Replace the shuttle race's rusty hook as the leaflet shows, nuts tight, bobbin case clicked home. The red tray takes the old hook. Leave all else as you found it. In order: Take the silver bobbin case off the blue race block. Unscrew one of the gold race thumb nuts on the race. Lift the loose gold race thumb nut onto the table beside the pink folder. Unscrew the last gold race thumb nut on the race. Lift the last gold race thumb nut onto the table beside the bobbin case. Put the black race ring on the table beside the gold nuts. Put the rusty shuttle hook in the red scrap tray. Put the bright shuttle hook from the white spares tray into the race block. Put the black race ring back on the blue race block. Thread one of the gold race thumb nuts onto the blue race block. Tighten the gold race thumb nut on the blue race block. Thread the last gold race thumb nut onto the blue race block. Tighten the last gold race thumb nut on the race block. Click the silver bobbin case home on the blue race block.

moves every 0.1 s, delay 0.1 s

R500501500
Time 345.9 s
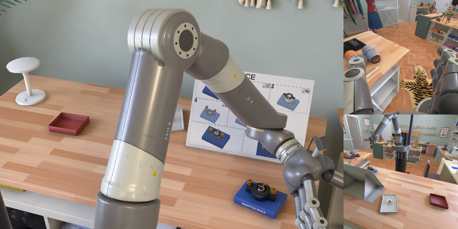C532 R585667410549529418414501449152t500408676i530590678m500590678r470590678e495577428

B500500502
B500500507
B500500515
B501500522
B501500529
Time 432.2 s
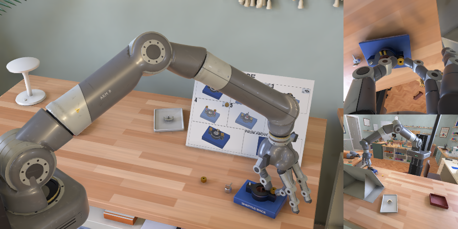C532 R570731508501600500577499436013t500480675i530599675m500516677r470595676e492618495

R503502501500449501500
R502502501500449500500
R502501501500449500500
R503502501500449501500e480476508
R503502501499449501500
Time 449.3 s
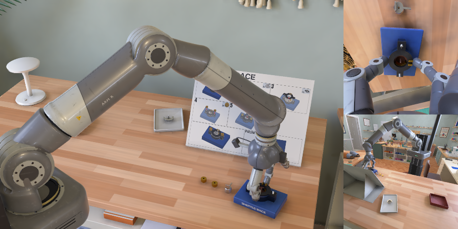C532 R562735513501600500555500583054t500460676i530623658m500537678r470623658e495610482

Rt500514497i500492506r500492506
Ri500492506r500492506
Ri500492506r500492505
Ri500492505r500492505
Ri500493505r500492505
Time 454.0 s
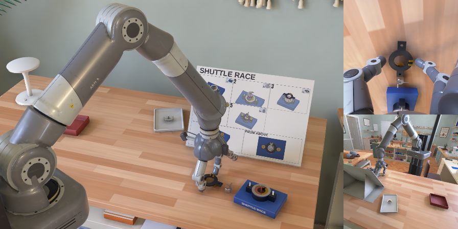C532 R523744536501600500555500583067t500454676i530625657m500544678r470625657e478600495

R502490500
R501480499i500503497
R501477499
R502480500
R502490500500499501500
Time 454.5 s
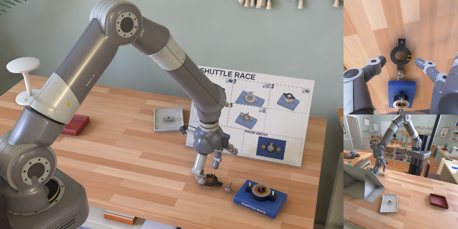C532 R523736536501600500555499583067t500454676i530622659m500544678r470625657e475595493

R502498500
hold
hold
R502503500
hold
R502503500
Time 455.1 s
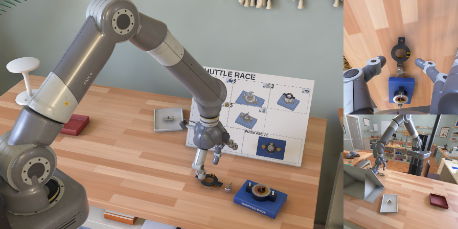C532 R523732536500600500554499584067t500454676i530622659m500544678r470625657e474593492

R502503500
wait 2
Rt500497501m500503501
Rt500486504m500514503
Rt500470504m500529503
Rt500460500m500538500
Rt500468497m500527498
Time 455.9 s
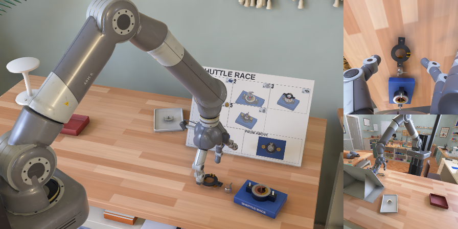C532 R523733536500600501554499584108t500434680i530622659m500565682r470625657e474593492

Rm500518496
Rt500492497m500508498
Rt500495498m500505499
Rt500497499
R502501500t500507499i500502498m500491500
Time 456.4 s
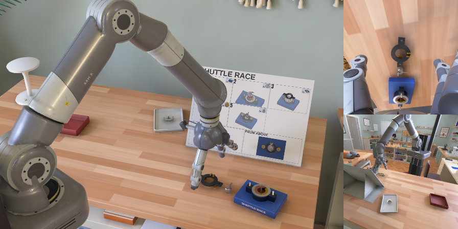C532 R523733536500600501554499584152t500408676i530622659m500591678r470625657e474593492

R502498499t500512500m500488500
R503494499t500511500m500489500
R505491498t500509499i500503497m500490499
R508490497t500508500m500489500
R511491494t500507500m500489500
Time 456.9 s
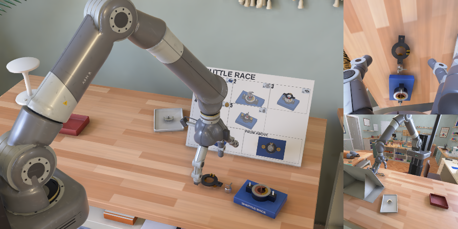C532 R524729535501600501554499584129t500422676i530621660m500574678r470625657e473592491

R516493492t500506500m500488500
R520496490t500507500m500489500
R522499489t500507499m500489500
R522502489t500508499m500488500
R522502489t500508500m500488500
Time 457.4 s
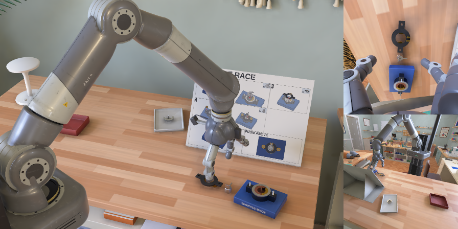C532 R533725530500600501554499584101t500432676i530621660m500557678r470625657e475592488

R522502489t500509500m500488495
R523502489499501500500t500510500m500488488
R523502489t500510500m500487483
R523502489t500510500m500489488
R522502489t500509498m500490493
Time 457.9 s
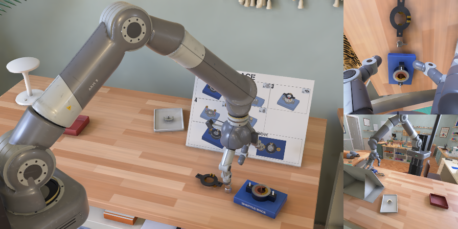C532 R544725524500600500555500583067t500445676i530621660m500535664r470625657e481596486

R522502489t500511491m500491498
R523502490t500512486m500488499
R522503490t500512484m500488500
R522502490t500511489m500495500
R520503490t500508495m500495500
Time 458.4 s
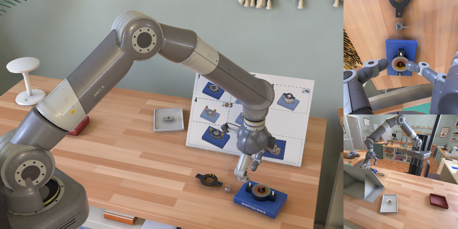C532 R555725518500600500555500583033t500463661i530621660m500519660r470625657e488601483

R518504492t500506499
R515507494t500505501
R511509496t500505501
R508509499t500507500
R505509500t500507500
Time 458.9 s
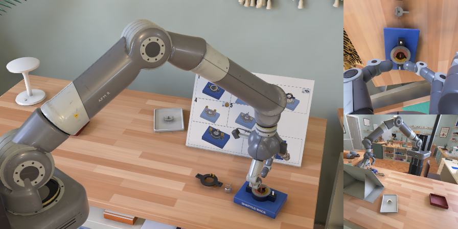C532 R562728514500600500555500583020t500472658i530621660m500516660r470625657e493606481

R504506500t500506500
R503503500t500505500
Rt500505499
Rt500501499i500503497m500497499
Rt500502498i500501499m500494497r500497502
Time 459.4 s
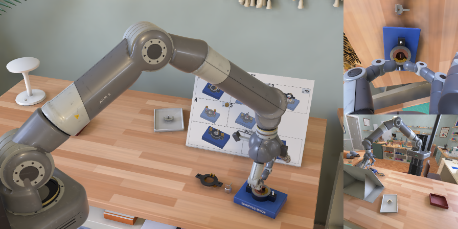C532 R562729513500600500555500583012t500480658i530621660m500516660r470625657e493607481

Rt500500499i500504496m500499500r500500499
Rt500502500m500502501r500502498
R503501502i500505496
hold
Ri500505496
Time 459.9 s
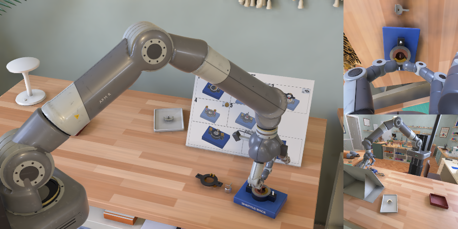C532 R562729514500600500555500583010t500482657i530622660m500515660r470622660e493607481

Ri500502498
hold
R503503501i500501499
R503511501500501501500r500503497
R503519501500502501500i500503497
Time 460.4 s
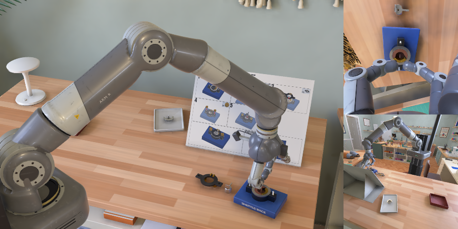C532 R562729514500600500555500583009t500482657i530623659m500515660r470623659e493607481

R503521500
R503517500
R502510500
R502505501
hold
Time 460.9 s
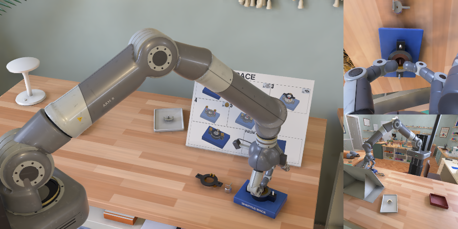C532 R562737513500600500557500582009t500482657i530622659m500515660r470622659e496612482

Rt500504500i500502498m500496500r500503497
Rt500505500m500495500
Rm500495500
Rt500504500m500495500r500503497
Rt500503500m500496500
Rt500504500
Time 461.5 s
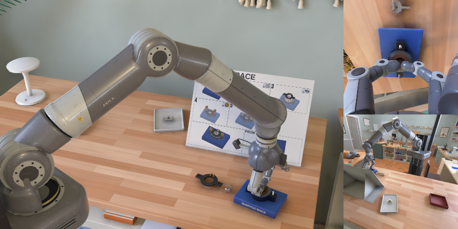C532 R562737514500600500557500582000t500487657i530621660m500510660r470621660e496612482

Rt500499500
Rt500502498i500501499m500495497r500502498
Ri500499501r500499500
Rt500503498i500498501m500495497r500499501
R503499501i500498501m500494497r500499500
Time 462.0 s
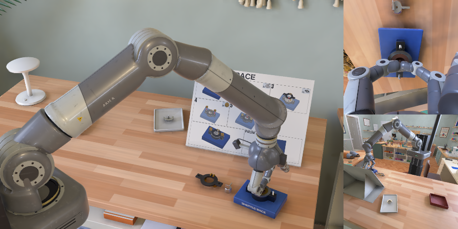C532 R562737514500600500557500582000t500488657i530620661m500507660r470618663e496612482

R503495501t500504498i500498502r500500499
R503494500i500493505m500493496r500499501
R502494500t500505497i500492506r500492505
R502491501i500494504m500492495r500492506
R503487501t500506497i500495503m500491495r500495504
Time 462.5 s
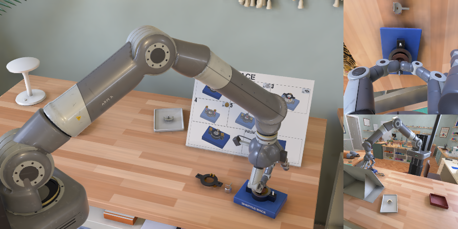C532 R562733513500600500557500582000t500488658i530612667m500507660r470613667e495610481

R503485501i500495503m500490494r500494504
R503487501t500507496i500494504m500489494r500497502
R503493501i500493504m500488493r500499500
Rt500508495r500498501
Rt500509495i500496502m500487492r500496502
